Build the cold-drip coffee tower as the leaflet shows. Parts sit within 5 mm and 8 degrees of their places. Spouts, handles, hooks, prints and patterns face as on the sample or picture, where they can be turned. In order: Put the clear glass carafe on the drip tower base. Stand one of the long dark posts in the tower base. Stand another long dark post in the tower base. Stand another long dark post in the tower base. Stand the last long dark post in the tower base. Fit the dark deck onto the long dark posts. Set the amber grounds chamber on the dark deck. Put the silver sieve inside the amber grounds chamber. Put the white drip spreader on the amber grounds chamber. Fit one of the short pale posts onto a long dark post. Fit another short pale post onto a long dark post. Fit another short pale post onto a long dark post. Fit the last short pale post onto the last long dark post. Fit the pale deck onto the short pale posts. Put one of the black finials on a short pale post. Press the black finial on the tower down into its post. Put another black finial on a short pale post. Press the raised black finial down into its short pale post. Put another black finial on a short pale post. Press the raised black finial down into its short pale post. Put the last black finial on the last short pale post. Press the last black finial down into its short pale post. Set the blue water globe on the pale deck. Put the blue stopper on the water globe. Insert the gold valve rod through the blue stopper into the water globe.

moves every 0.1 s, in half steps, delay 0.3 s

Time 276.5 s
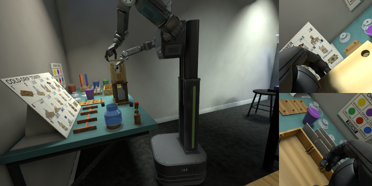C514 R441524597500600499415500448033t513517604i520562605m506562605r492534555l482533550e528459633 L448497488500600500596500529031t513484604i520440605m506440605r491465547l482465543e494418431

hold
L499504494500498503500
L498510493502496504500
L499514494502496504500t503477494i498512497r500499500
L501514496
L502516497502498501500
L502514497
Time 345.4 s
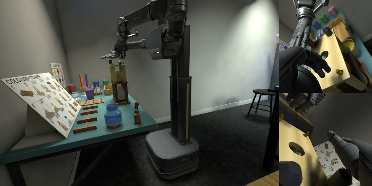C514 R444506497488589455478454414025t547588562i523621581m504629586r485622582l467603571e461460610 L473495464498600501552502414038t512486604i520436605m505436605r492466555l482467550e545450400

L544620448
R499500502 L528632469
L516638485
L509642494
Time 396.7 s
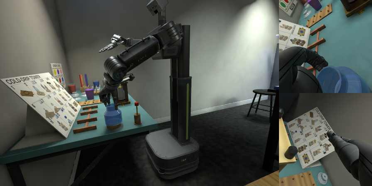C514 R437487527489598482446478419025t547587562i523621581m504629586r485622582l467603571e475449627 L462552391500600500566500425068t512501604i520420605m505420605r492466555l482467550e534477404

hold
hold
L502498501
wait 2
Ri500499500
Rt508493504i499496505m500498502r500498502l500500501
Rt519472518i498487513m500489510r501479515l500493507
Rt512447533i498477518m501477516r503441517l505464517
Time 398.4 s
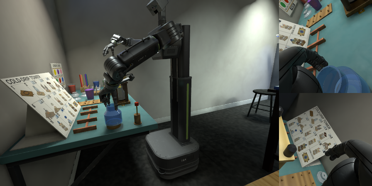C514 R436487528488598483446479419081t516492604i520590604m506590605r492534557l481532553e475449627 L462552391500600500566500425068t512501604i520420605m505420605r492466555l482467550e534477404

Ri500496500m500495500 Lt500494500i500506500m500505500
Rm500495500 Lt500495500i500506500m500505500
Rm500496500 Lt500495500i500506500m500505500
Rt500498500i500499500m500499500 Lt500495500i500505500m500505500
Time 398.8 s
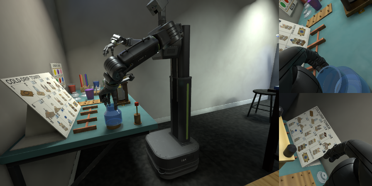C514 R436487528488598483446479419076t513495605i520582605m506585605r491534556l482532551e475449627 L462552391500600500566500425058t513496604i520426605m505425605r492466555l482467550e534477404

Rt500504501i500496500m500497500r500500499l501501498 Lt500500501i499500500m500505500
Rt500501500i500500501m500499500r501500500l500500499 Lm500505500
Rt500502499i500501500r501500500 Lt500495500i500502500m500501500
Rt500499499i500501500r500500501 Lt501488499i500505500m500502499r500500498l500500499
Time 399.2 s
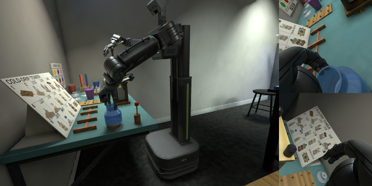C514 R436487528488598483446479419072t513496605i520579605m505581605r492534555l482533550e475449627 L462552391500600500566500425050t512493605i520430605m505431605r492466555l482467550e534477404

Rt500503501i500497500m500497500r499500499 Lt501482498i500508500m500505499l500500498
R502500504t500501500i500501500m500501500r499500500 L502496501m500507498r500500497l501500498
R497508518500504500500i500501500m500501500 L502480501i499510499m500508498l501500498
R492516534501506498500e516508519 L502458501t501485498r500500498l501500498
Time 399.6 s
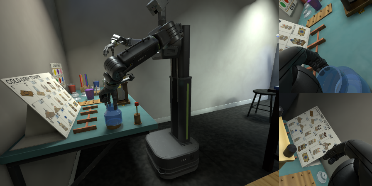C514 R436487528488598483446479419069t513498605i520579606m505579605r492534555l482532550e475449627 L462552391500600500566500425048t513491605i520430605m505431605r492466554l482467549e534477404

R483532562501512498500e530514533 L502424501r500500498l500500498
R477544588502516497500 L503394502t501484498i499509499m500507499r500500498l500500498
R471554606502518497500 L502370507
R467560618504520495500 L504358511r499500498l500500498
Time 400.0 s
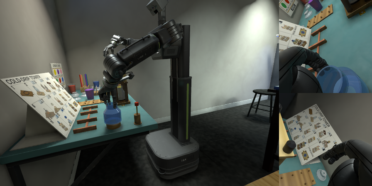C514 R435488531488598483444480420068t513499605i520580606m505580605r491534555l482532550e476450628 L462549390500600500566500425047t512491605i520431605m505432605r492466552l483467547e535476404

R464564621504522495500 L506356525
R465566624504522495500 L510362543
R465564624504522495500 L514374568r500499498l500499499e546448492
R464564625504522495500 L518388589
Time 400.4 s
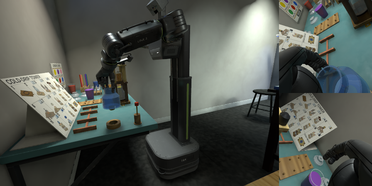C514 R430497547489598485436482426069t513499605i520580606m505580605r491534555l482532550e484454636 L462529391500600500566500425047t513491605i520431605m505432605r492466550l482467545e540467401

R464564625505522494500 L521404608
R464566625505522496500 L524418621503502500500
R465566624505522496500 L522424627
R463564622505522496500 L521428628
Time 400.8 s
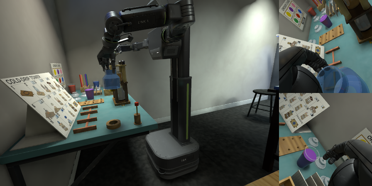C514 R423509569491599488426485435069t513499605i520580606m505580605r491534555l482532550e495461644 L465507404500600499566499425047t512491605i520431605m505432605r492466548l482466543e551458398

R463564622504524495500 L517428630
R462564624504524495500 L513428630
R464564625505522496500 L507428630e475466506
R465564624505522496500 L500428630
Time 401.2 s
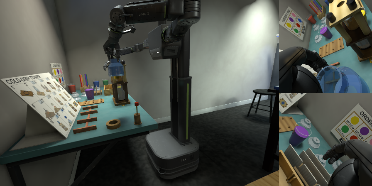C514 R418518586492599491419488443069t513499605i520580606m505580605r491534555l482532550e500463646 L467497421500600499566500425047t512491605i520431605m505432605r492466548l482466543e554456398

R465564624505522496500 L493428630
R463564622505522496500 L488428629
R464566621506522495500 L482430627e428446526
R465572616505524494500 L476428625e422440534
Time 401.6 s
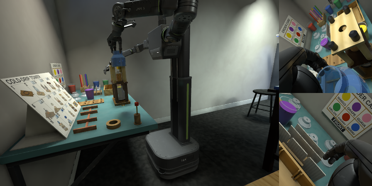C514 R412529606494600494412492453069t513499605i520580606m505580605r491534555l482532550e501464646 L468486442500600499566500425047t512491605i520431605m505432605r492466548l482466543e552451399

R468584606504524495500e443514470 L472428624e418434543
R473598590505526496500 L469430624
R478608566507524498500 L465444626
R486612545507522498500 L465466624500500500500
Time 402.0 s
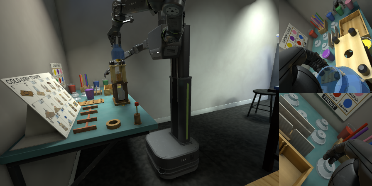C514 R406540625497600496407496464069t513499605i520580606m505580605r491534555l482532550e496465644 L464475462500600499566500425047t512491605i520431605m505432605r492466548l482466543e541443403

R493598522505518496500 L472510604e428470553
R498576509502514497500 L481552576e445494536
R502546501 L492570544e465510516
L498566519e479518504
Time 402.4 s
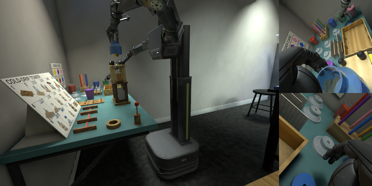C514 R402557636499600499403499476069t513499605i520580606m505580605r491534555l482532550e487470638 L458467482500600499566499425047t512491605i520431605m505432605r492466548l482466543e527434411

R504506495502502501500 L504542505
L504522501
hold
hold
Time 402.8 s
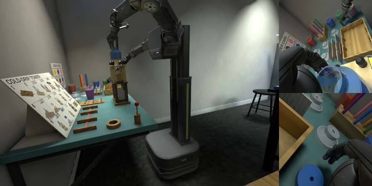C514 R402565637500600500402500481069t513499605i520580606m505580605r491534555l482532550e483476634 L456478490500600499566499425047t512491605i520431605m505432605r492466548l482466543e520434416

hold
hold
hold
hold
R502496497 L504498495
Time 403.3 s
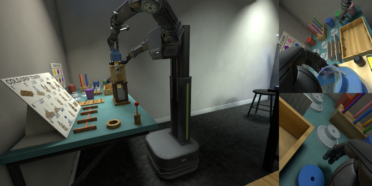C514 R402565637500600500402500481069t513499605i520580606m505580605r491534555l482532550e483476634 L456479490500600499566500425047t512491605i520431605m505432605r492466548l482466543e520434416

R502494497
L504498495
hold
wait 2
L504504498503500500500
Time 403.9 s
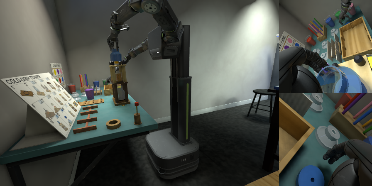C514 R402565637500600500402500481069t513499605i520580606m505580605r491534555l482532550e483476635 L456479490500600500566500425047t512491605i520431605m505432605r492466548l482466543e520434415

L501510498504500498500
L501518498
L501522498
L501526498
L501528498
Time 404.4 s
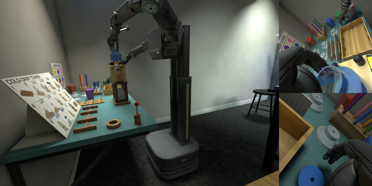C514 R402565637500600500402500481069t513499605i520580606m505580605r491534555l482532550e483476635 L456480490501600500566500425047t512491605i520431605m505432605r492466548l482466543e520435415

L504520498
L504510498
hold
hold
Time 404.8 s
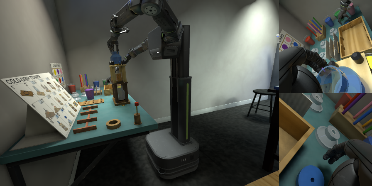C514 R402565637500600500402500481069t513499605i520580606m505580605r491534555l482532550e483476635 L456484490501600501566500425047t512491605i520431605m505432605r492466548l482466543e519438415

hold
R504514498
R504530495e498536489
R504540495e496548485
R505540496e496548485
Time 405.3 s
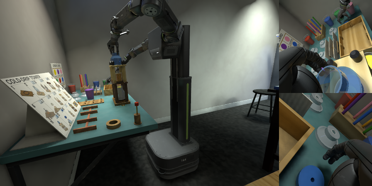C514 R402565637500600500402500481069t513499605i520580606m505580605r491534555l482532550e483476635 L456485490501600501566500425047t512491605i520431605m505432605r492466548l482466543e519438415

R504528501500500500500e498534486
Re497520490
hold
hold
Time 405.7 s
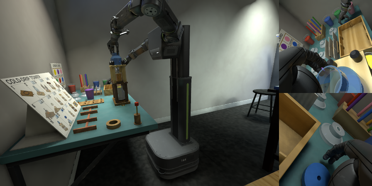C514 R402570636500600500402500481069t513499605i520580606m505580605r491534555l482532550e483481633 L456485490501600501566500425047t512491605i520431605m505432605r492466548l482466543e519438415

hold
Rt500502500i500498500m500497500 Lt501488499i499507500m501505500r500499500l500499500
Rt500504500i500496500m500495500 Lt500496500i500502500m500502500
Rt500504500i500496500m500495500 Lt500501500i500499500m500499500r500501500l500501500
Rt500504500i500496500m500495500 L503500500t500501500i500499500r500501500l500501500
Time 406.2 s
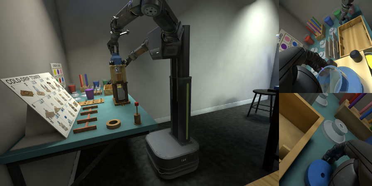C514 R402573637500600500402500481069t513499605i520580606m505580605r491534555l482532550e483484632 L456485490501600501566500425047t512491605i520431605m505432605r492466548l482466543e519438415

Rt500504500i500496500m500495500 Lt500502500i500498500m500498500
Rt500504500i500496500m500495500 Lt500502500i500498500m500497500
Rt500504500i500496500m500495500 Lt500505500i500495500m500494500r500500501l500500501
Rt500504500i500496500m500495500 Lt500505500i500494500m500493500r500501502l501501502
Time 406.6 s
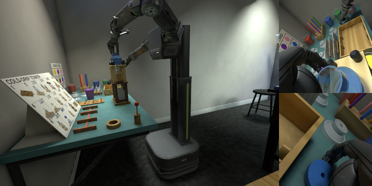C514 R402573637500600500402500481058t513504605i520575606m505574605r491534555l482532550e483484632 L456485490501600501566500425051t512493605i520430606m505430605r492466548l482466543e519438415

Rt500499500i500496500m500499500 Lm500495500r500500504l501501504
Ri500495500
Rt500501500i500500499m500499500 Lr500500503
Rt500508500i500499500m500496500r500500499 Ll500500501
